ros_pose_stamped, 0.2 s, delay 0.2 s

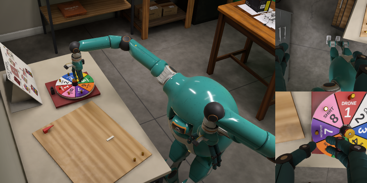R 363 -688 162, 1 -1 -100, -7 -100 1, 19, tips 0 -18 145, 12 17 146, -12 17 146. L 330 291 411, 0 0 -100, 0 -100 0, 126, tips 0 75 145, 12 -74 147, -12 -74 147. Base. Camera 1036 724 1426, -47 -58 -67, -79 61 3
right_pose: {position: {x: 0.3626, y: -0.6885, z: 0.1621}, orientation: {x: 0.999, y: -0.034, z: 0.004, w: 0.006}}
right_gripper: {position: 0.0185}
right_thumb: {thumb_x: 0.0000, thumb_y: -0.0184, thumb_z: 0.1455}
right_index: {index_x: 0.0115, index_y: 0.0170, index_z: 0.1464}
right_middle: {middle_x: -0.0115, middle_y: 0.0174, middle_z: 0.1463}
left_pose: {position: {x: 0.3300, y: 0.2906, z: 0.4111}, orientation: {x: 1.000, y: 0.000, z: -0.001, w: 0.001}}
left_gripper: {position: 0.1261}
left_thumb: {thumb_x: 0.0000, thumb_y: 0.0751, thumb_z: 0.1454}
left_index: {index_x: 0.0115, index_y: -0.0740, index_z: 0.1466}
left_middle: {middle_x: -0.0115, middle_y: -0.0740, middle_z: 0.1465}
base: {forward: 0.0000, left: 0.0000, turn_left: 0.000}

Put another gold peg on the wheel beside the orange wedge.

right_pose: {position: {x: 0.3659, y: -0.6817, z: 0.1593}, orientation: {x: 1.000, y: 0.010, z: 0.016, w: 0.005}}
right_thumb: {thumb_x: 0.0000, thumb_y: -0.0188, thumb_z: 0.1458}
right_index: {index_x: 0.0115, index_y: 0.0169, index_z: 0.1464}
right_middle: {middle_x: -0.0115, middle_y: 0.0176, middle_z: 0.1463}
left_pose: {position: {x: 0.3301, y: 0.2906, z: 0.4109}, orientation: {x: 1.000, y: 0.000, z: -0.001, w: 0.001}}
